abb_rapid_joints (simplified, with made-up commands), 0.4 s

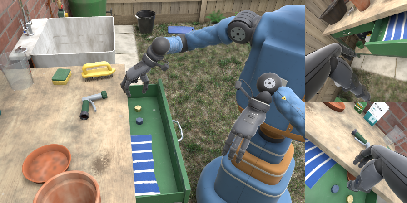R joints -6 58 24 125 37 -94 52, 411 -521 208, -1 0 -100, 76 -65 -1, 48, tips 17 15 124, 27 80 125, 6 81 124, -13 40 66. L joints 66 0 -73 111 25 -115 83, 426 -72 216, 0 0 -100, -100 0 0, 96, tips 17 13 122, 29 -106 123, 6 -107 125, -18 -107 121. Torso joints 338. Camera 1038 33 853, -61 -46 -64, -61 79 2
T_ROB_R: MoveAbsJ [-6.3,57.7,24.5,124.6,36.6,-93.8,51.6], v10, fine, tool0;
T_ROB_R: g_MoveTo 48.5;
T_ROB_R: Set_thumb [17.0,15.4,123.5];
T_ROB_R: Set_index [26.5,79.8,124.9];
T_ROB_R: Set_middle [5.6,81.0,124.1];
T_ROB_R: Set_ring [-13.1,40.1,66.1];
T_ROB_L: MoveAbsJ [66.1,0.2,-73.1,110.6,24.5,-115.4,82.8], v10, fine, tool0;
T_ROB_L: g_MoveTo 96.0;
T_ROB_L: Set_thumb [16.9,12.7,121.9];
T_ROB_L: Set_index [29.1,-106.0,123.5];
T_ROB_L: Set_middle [5.6,-107.0,124.6];
T_ROB_L: Set_ring [-18.0,-107.0,121.0];
Set_torso [337.8];

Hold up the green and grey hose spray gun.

T_ROB_R: MoveAbsJ [7.4,61.7,11.7,117.6,32.4,-102.3,66.3], v150, fine, tool0;
T_ROB_R: g_MoveTo 53.9;
T_ROB_R: Set_thumb [17.0,10.8,123.8];
T_ROB_R: Set_index [26.8,81.2,124.9];
T_ROB_R: Set_middle [5.6,82.4,124.7];
T_ROB_L: MoveAbsJ [66.2,0.1,-73.0,110.7,24.6,-115.5,82.8], v10, fine, tool0;
Set_torso [336.7];
